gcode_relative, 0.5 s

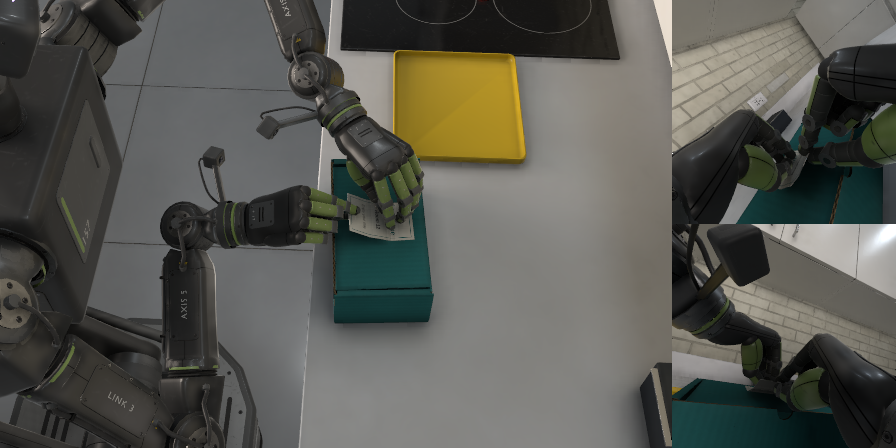R 440 26 102, 91 19 -37, 41 -29 86, 0, tips 14 40 124, 17 50 125, 6 45 63, -10 42 56, -22 42 51. L 497 29 89, 36 -45 -82, -50 64 -58, 0, tips 13 -41 121, 22 -51 126, 3 -51 125, -12 -51 121, -28 -53 109. Base. Camera 450 -660 1023, -2 58 -81, 100 5 0

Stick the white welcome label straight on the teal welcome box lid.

T1 M100 (thumb) -1.5 -2.1 0.8
T1 M100 (index) -0.5 1.8 0.5
T2 G91 G1 X0.2 Y-0.6 Z-2.4
T2 M100 (thumb) 3.4 -21.4 -9.2
T2 M100 (index) -1.9 13.3 -6.3
T2 M100 (middle) 0.7 8.6 -4.4
T2 M100 (ring) 0.1 4.3 0.2
T2 M100 (little) -0.1 4.0 0.0
